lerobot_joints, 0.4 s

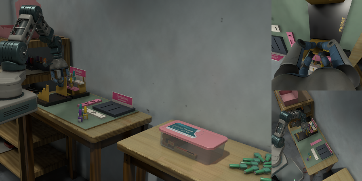R joints -35 17 41 94 20 51 -30, 593 142 111, -5 -25 -97, 83 52 -18, 9, tips 0 -14 156, 14 0 157, 0 14 157, -13 0 157. Torso joints 584. Camera -843 -1136 635, 85 45 -28, 48 -88 4
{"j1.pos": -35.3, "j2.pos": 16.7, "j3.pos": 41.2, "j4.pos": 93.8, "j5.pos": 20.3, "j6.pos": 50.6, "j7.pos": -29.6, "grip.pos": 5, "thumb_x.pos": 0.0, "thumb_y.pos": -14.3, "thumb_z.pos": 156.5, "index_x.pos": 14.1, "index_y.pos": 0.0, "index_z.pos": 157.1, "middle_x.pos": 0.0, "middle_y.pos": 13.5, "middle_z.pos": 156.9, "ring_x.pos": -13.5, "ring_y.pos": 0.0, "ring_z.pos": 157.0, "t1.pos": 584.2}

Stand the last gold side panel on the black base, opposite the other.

{"j1.pos": -37.6, "j2.pos": 20.4, "j3.pos": 42.2, "j4.pos": 93.9, "j5.pos": 19.2, "j6.pos": 48.7, "j7.pos": -30.2, "grip.pos": 0, "thumb_x.pos": 0.0, "thumb_y.pos": -4.5, "thumb_z.pos": 151.8, "index_x.pos": -4.2, "index_y.pos": 0.0, "index_z.pos": 147.1, "middle_x.pos": 0.0, "middle_y.pos": -3.7, "middle_z.pos": 147.2, "ring_x.pos": 4.6, "ring_y.pos": 0.0, "ring_z.pos": 147.1, "t1.pos": 584.6}
